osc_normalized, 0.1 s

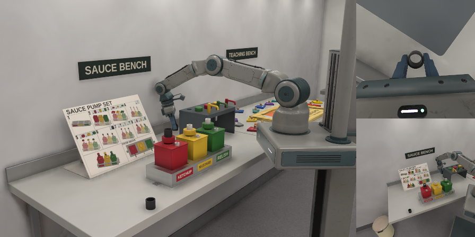R 551 -425 59, -27 2 -96, 7 100 0, 32. Base. Camera 508 1374 564, 1 -97 -25, -100 -1 -1

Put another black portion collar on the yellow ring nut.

[0.027, 0.115, 0.087, -0.001, -0.001, -0.059, 0.49, 0.000, 0.000, 0.000]
